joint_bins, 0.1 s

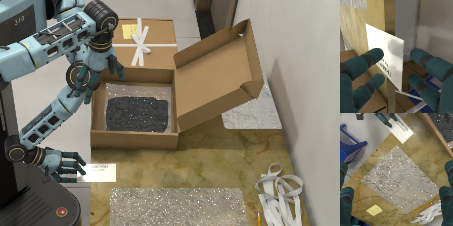R joints 112 2 -87 80 111 -98 -10, 405 71 424, 0 0 -100, 0 100 0, 112, tips 19 -66 131, 19 66 131, -19 66 131, -19 -66 131. L joints 53 -15 -132 72 -141 108 -20, 333 43 7, 59 60 -55, -39 -39 -84, 31, tips 19 24 131, 19 -23 131, -19 -23 131, -19 23 131. Torso joints 749. Camera 1192 -725 1453, -40 58 -71, 76 64 9

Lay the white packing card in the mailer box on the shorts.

128 128 128 128 128 128 128 255 128 128 128 128 128 128 128 128 128 128 128 128 130 131 128 130 128 126 127 71 128 128 128 128 128 128 128 128 128 128 128 128 128
